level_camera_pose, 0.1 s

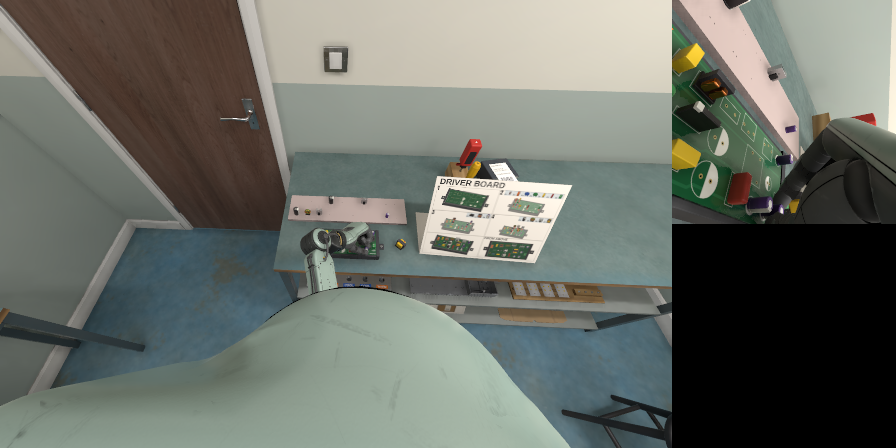R 109 846 438, 56 81 -17, 43 -10 90, 0, tips 20 43 149, 22 70 151, 8 54 75, -14 51 67. Base. Camera 899, 0 84 54, 100 0 0
R527711359556581483543490590000t500500500i500500500m500500500r500500500 B500500500

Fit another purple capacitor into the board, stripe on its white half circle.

R527712359t500502500i500497499
